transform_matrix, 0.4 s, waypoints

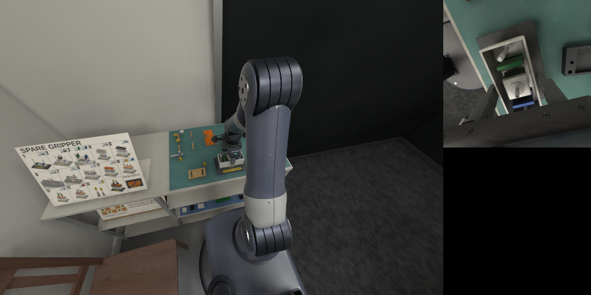R 438 -5 81, 0 0 -100, 100 -1 0, 66. Base. Head -13 52. Camera 14 151 732, 60 -15 -79, -23 -97 1
matrix: 0.008 1.000 -0.003 0.438 1.000 -0.008 0.002 -0.005 0.002 -0.003 -1.000 0.081; gripper: 0.066
base: 0.000 0.000 0.000
head: -0.230 0.906

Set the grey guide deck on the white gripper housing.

matrix: 0.016 1.000 -0.004 0.439 1.000 -0.016 0.004 -0.004 0.004 -0.004 -1.000 0.105; gripper: 0.073
